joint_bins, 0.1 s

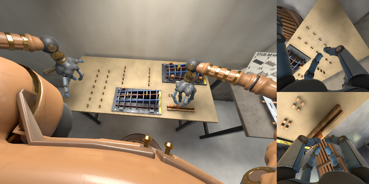R joints 42 75 -111 102 93 -91 -130, 495 -184 107, -47 -10 -88, -86 -19 48, 28, tips 0 -24 178, 25 0 179, 0 24 178, -25 0 179. L joints 94 109 -121 124 89 -54 -53, 409 570 216, 0 0 -100, -21 98 0, 13, tips 0 17 179, 146 0 158, 0 -16 178, -146 0 157. Torso joints 481. Base. Head 17 62. Camera 98 21 867, 45 14 -88, 29 -96 0

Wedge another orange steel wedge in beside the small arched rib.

128 127 128 127 127 128 128 37 128 128 128 128 128 128 128 128 128 128 128 128 128 128 128 128 128 128 128 17 128 128 128 128 128 128 128 128 128 128 128 128 128 128 128 128 128 128
